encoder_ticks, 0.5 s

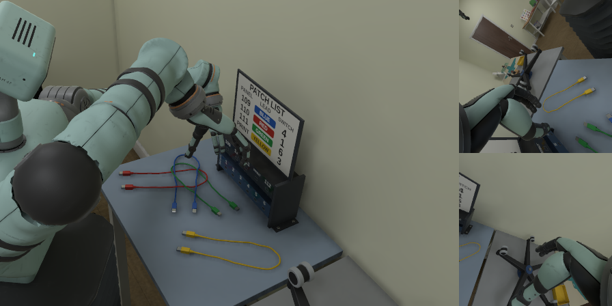R joints 139 48 -88 104 -109 98 -126, 405 -1 1309, 0 0 -100, 100 0 0, 81, tips 13 -10 103, 18 89 104, 3 90 105. L joints 11 61 16 109 128 -109 -20, 397 386 1044, 18 5 -98, -32 95 -1, 29, tips 13 -19 104, 20 -61 105, 5 -60 105. Torso joints 306. Base. Camera 420 -664 1824, 1 80 -61, 100 4 8
3624,2599,1051,3226,806,3165,615,81,13,-10,103,18,89,104,3,90,105,2170,2742,2233,3288,3502,811,1823,29,13,-19,104,20,-61,105,5,-60,105,306,0,0,2048

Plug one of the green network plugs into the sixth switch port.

3624,2598,1051,3226,805,3165,615,81,13,-10,103,18,89,104,3,90,105,2180,2591,2167,3125,3480,700,1460,30,13,-18,104,20,-61,105,5,-61,105,307,0,0,2048
